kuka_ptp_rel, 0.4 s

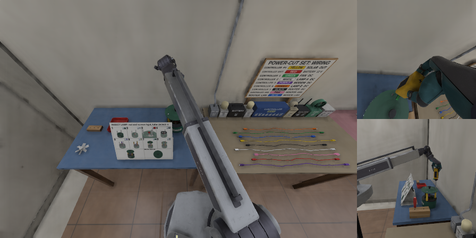R joints -37 104 251 -30 -82 53, 727 409 397, 0 0 -100, 95 -30 0, 36, tips 15 19 122, 24 70 123, 5 70 123, -8 28 65, -17 31 57. Torso joints 717. Base. Camera 29 192 893, 62 17 -77, 27 -96 0

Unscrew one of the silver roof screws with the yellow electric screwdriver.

PTP_REL {A1 -0.12, A2 1.45, A3 4.6, A4 0.05, A5 -1.32, A6 -0.63}
GRIP(20.7)
